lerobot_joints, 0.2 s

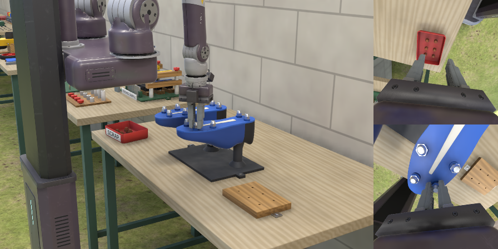R joints -20 10 75 90 0 5 158, 292 -103 190, 0 0 -100, 67 -74 0, 16. L joints 44 17 58 101 1 4 52, 250 375 213, 0 0 -100, -99 -12 0, 50. Torso joints 921. Base. Camera -439 -1363 641, 46 84 -30, 87 -49 -1
{"right_j1.pos": -20.2, "right_j2.pos": 10.0, "right_j3.pos": 75.0, "right_j4.pos": 90.3, "right_j5.pos": 0.4, "right_j6.pos": 4.6, "right_j7.pos": 157.6, "right_grip.pos": 17, "left_j1.pos": 44.4, "left_j2.pos": 16.7, "left_j3.pos": 58.1, "left_j4.pos": 100.9, "left_j5.pos": 0.9, "left_j6.pos": 3.9, "left_j7.pos": 51.6, "left_grip.pos": 53, "t1.pos": 921.2, "forward.pos": 0.0, "left.pos": 0.0, "turn_left.pos": 0.0}

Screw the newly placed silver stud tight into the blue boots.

{"right_j1.pos": -20.2, "right_j2.pos": 10.2, "right_j3.pos": 74.6, "right_j4.pos": 90.4, "right_j5.pos": -0.1, "right_j6.pos": 4.6, "right_j7.pos": 160.8, "right_grip.pos": 0, "left_j1.pos": 44.4, "left_j2.pos": 16.8, "left_j3.pos": 58.1, "left_j4.pos": 100.8, "left_j5.pos": 0.8, "left_j6.pos": 3.9, "left_j7.pos": 51.6, "left_grip.pos": 53, "t1.pos": 921.3, "forward.pos": 0.1, "left.pos": 0.1, "turn_left.pos": 0.0}
